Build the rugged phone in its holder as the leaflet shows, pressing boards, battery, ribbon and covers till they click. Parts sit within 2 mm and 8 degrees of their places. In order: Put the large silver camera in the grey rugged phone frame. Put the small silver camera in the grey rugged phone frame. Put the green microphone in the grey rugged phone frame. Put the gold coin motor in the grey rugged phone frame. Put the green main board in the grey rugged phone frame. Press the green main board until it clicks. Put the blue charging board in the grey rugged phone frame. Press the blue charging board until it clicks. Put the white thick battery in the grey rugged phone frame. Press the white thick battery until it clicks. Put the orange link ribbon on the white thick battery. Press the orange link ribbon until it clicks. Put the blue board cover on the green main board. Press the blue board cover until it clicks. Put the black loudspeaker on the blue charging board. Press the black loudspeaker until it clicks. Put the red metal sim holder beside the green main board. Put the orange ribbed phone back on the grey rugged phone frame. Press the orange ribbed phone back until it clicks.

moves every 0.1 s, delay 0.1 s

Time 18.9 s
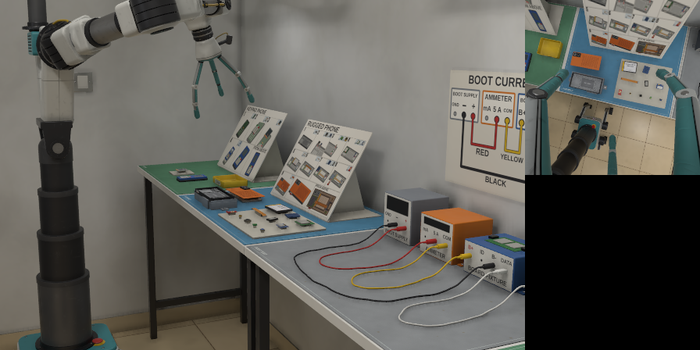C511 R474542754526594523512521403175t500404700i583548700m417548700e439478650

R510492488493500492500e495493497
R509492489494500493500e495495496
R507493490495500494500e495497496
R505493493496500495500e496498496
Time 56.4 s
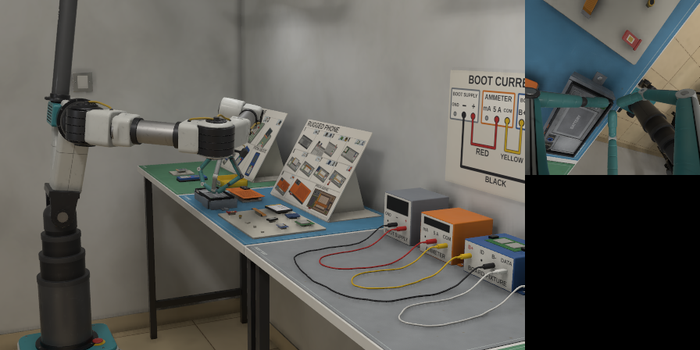C511 R464621771481598492414479454015t500486667i512507667m488507667e470560689

R537501440508471491500
R535509442507471491500e469497442
R531516448505474491500e469499449
R523519461503480493500e475501463
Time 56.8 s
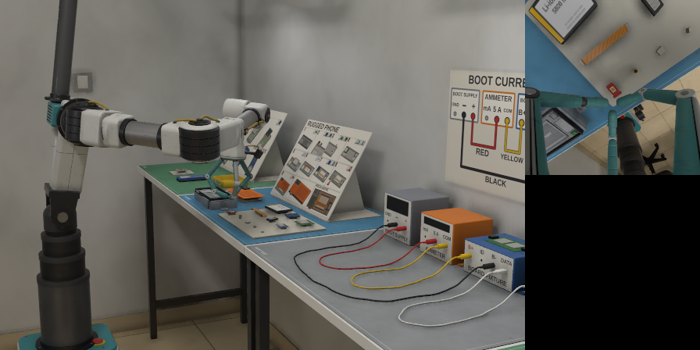C511 R478622751493600498434493425015t500486667i512507667m488507667e460559667

R515517475502487495500
R507510488501493497500
R502504496
hold
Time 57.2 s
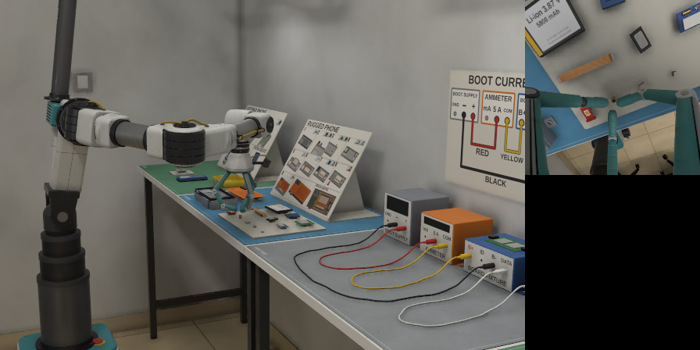C511 R486629739500600500449500414015t500486667i512507667m488507667e453559657

hold
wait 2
R498502501500499500500
R498506501
R498508501
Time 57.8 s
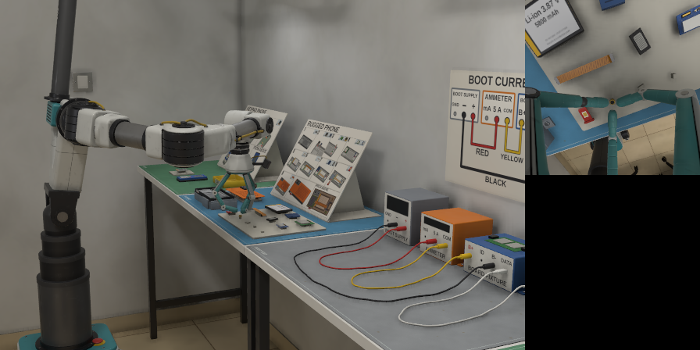C511 R486629739500600500450500413015t500486667i512507667m488507667e453559657

R499506501500499500500
R499503501
hold
hold
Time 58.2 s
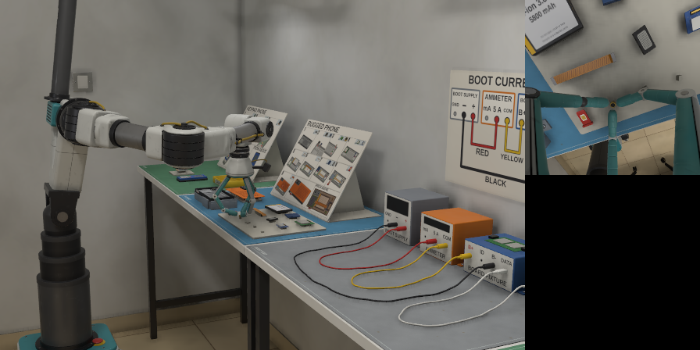C511 R486632739500600500451500413015t500486667i512507667m488507667e453560657

hold
Rt500504500i496497500m504498500
hold
Rt500504500i496498500m504498500
Rt500504501i496498500m504497500
